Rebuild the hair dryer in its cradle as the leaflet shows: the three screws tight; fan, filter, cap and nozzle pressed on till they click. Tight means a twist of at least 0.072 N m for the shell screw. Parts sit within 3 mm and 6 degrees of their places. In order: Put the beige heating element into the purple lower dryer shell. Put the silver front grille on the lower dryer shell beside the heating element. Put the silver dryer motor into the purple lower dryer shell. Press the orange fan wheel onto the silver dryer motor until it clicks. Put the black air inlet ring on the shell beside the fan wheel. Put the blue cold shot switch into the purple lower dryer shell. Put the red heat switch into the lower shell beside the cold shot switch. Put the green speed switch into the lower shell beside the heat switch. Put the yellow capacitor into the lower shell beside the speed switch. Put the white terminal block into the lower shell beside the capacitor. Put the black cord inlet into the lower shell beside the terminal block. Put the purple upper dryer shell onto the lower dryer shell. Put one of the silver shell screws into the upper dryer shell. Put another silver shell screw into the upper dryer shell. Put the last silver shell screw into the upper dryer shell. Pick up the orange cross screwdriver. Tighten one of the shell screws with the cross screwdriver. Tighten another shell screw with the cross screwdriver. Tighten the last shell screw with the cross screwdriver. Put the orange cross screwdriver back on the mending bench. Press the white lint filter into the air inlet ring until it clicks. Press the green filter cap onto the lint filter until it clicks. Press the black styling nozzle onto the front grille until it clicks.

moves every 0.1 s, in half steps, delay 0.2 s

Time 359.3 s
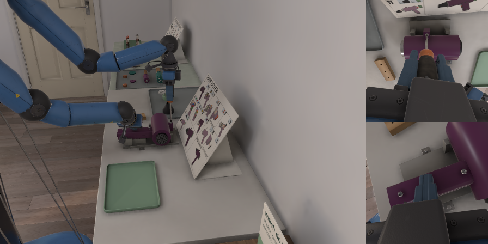C530 R450676558504570572600499495000e390605469 L489648572501600500470500404030e411601557

L502504499500616500500
L500504500500616500500
L501504502498618501500
L501504502498618501500
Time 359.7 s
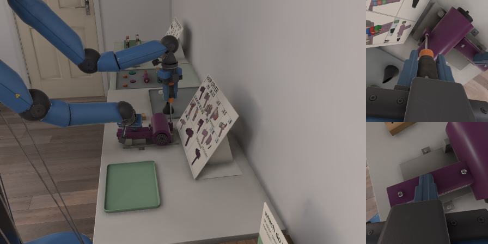C530 R450676558504570572600499495000e390605469 L489648572500600500407500462030e411601557

L500504500500616500500
L500504500500616500500
L500504500500618500500
L501504502500608500500
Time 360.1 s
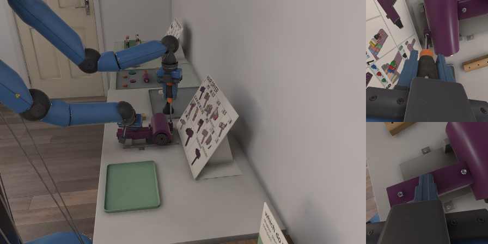C530 R450676558504570572600499494000e390605469 L489648572500600500413500548030e411601557

L503504501499566503500
L503504501499524503500
hold
hold
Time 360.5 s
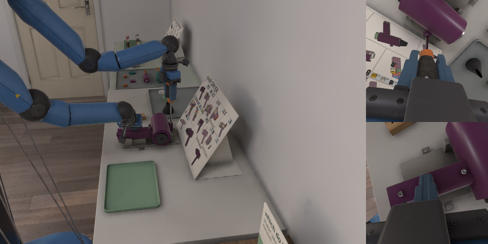C530 R450676558504570572600499494000e390605469 L489648572499600500449500586030e412601557

hold
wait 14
L500496500498494501500
L500490500498482501500
L500490500498444501500
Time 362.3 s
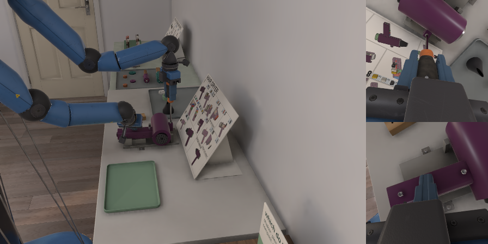C530 R450676558504570572600500495000e390605469 L489648572499600500448500586030e411601557

L503496501500406500500
L503500501501388502500
L503500501501384502500
L504500500500386500500
